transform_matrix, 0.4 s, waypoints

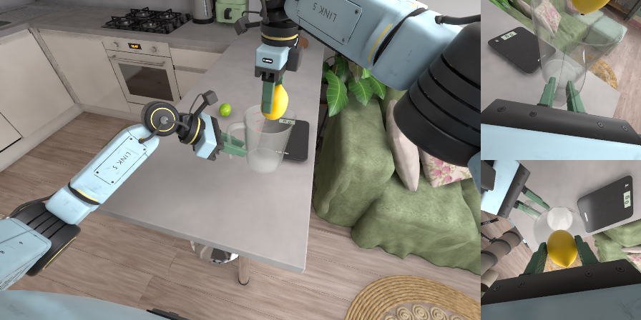R 533 77 272, 0 0 -100, 99 -14 0, 53. L 498 140 142, 40 -71 -58, -87 -49 1, 22. Camera 98 22 534, 66 19 -72, 28 -96 0
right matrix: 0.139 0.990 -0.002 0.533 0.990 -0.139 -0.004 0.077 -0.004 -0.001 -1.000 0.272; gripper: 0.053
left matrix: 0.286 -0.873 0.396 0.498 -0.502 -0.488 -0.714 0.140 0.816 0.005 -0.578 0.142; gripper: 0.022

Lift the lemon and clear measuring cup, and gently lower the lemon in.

right matrix: 0.139 0.990 -0.001 0.535 0.990 -0.139 -0.004 0.080 -0.004 -0.001 -1.000 0.202; gripper: 0.048
left matrix: 0.284 -0.873 0.397 0.498 -0.500 -0.488 -0.716 0.141 0.818 0.005 -0.575 0.142; gripper: 0.000
